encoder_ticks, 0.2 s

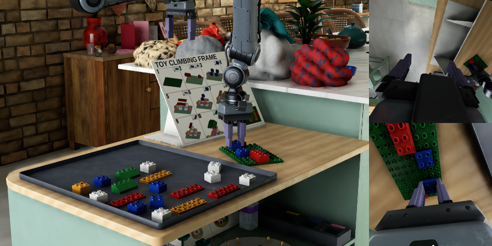R joints 42 31 -98 61 -40 -19 53, 378 -264 36, -1 0 -100, -88 48 0, 31. L joints 23 -6 -13 82 1 -106 13, 546 118 326, 0 0 -100, 0 -100 0, 94. Torso joints 683. Base. Camera -1076 -1389 540, 72 66 -24, 68 -74 0
2525,2403,928,2738,1592,1837,2650,31,2312,1985,1895,2978,2061,847,2201,94,683,0,0,2048

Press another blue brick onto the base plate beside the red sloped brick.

2523,2403,927,2738,1600,1833,2649,21,2312,1985,1895,2978,2061,847,2201,94,683,0,0,2048
